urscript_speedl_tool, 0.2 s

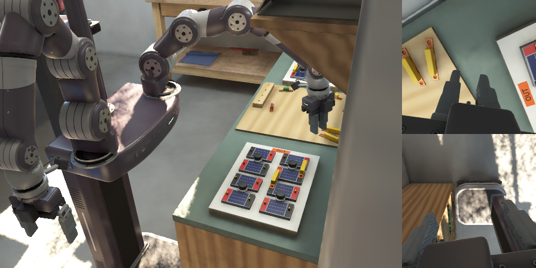R -382 624 571, 1 100 1, -97 0 24, 94. L 340 687 1026, 10 99 -1, -88 8 -47, 26. Base. Camera 782, -4 56 83, 100 7 0

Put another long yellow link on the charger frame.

speedl(in_tool([0.000, 0.000, 0.000, 0.00, 0.00, 0.00]), a=5) # right
rq_move(0) # right
speedl(in_tool([-0.069, -0.243, 0.035, 0.08, 0.08, -0.97]), a=5) # left
rq_move(185) # left
set_base([0.000, 0.000, 0.00])
